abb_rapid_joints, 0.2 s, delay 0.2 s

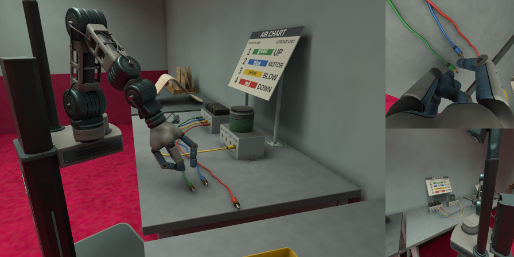R joints 111 -33 9 131 -13 16 39, 157 -517 59, 30 -33 -90, -38 -90 20, 0, tips 0 20 129, 35 0 157, 0 -19 97, 1 0 148. Torso joints 583. Base. Camera -270 -1094 420, 60 74 -31, 77 -63 -1
MoveAbsJ [111.0,-33.5,8.9,131.0,-13.4,16.4,39.1], vmax, fine, tool0;
g_MoveTo 0.0;
Set_thumb [0.0,20.4,129.5];
Set_index [34.6,0.0,157.4];
Set_middle [0.0,-18.7,96.9];
Set_ring [1.2,0.0,148.1];
Set_torso [582.6];
Set_base [0.0,0.0,0.0];

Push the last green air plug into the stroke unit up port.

MoveAbsJ [110.3,-32.9,14.5,132.4,-12.9,9.6,37.6], vmax, fine, tool0;
Set_thumb [0.0,28.8,120.8];
Set_index [34.6,0.0,156.9];
Set_middle [0.0,-23.8,98.1];
Set_ring [3.1,0.0,147.3];
